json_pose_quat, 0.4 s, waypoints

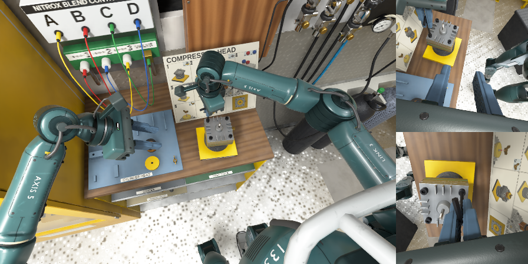R 528 43 202, -1 -1 -100, 99 14 -1, 5. L 418 220 328, -1 -71 -71, -100 2 -1, 34. Base. Camera 190 169 807, 41 -11 -91, -26 -97 0
{"right": {"position": [0.528, 0.043, 0.202], "rotation": [0.003, 0.656, 0.755, -0.007], "gripper": 0.005}, "left": {"position": [0.418, 0.220, 0.328], "rotation": [0.271, 0.646, -0.660, 0.271], "gripper": 0.034}, "base": [0.000, 0.000, 0.000]}

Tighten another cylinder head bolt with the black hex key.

{"right": {"position": [0.528, 0.042, 0.202], "rotation": [0.001, 0.913, 0.408, -0.011], "gripper": 0.000}, "left": {"position": [0.419, 0.220, 0.328]}, "base": [0.000, 0.000, 0.001]}
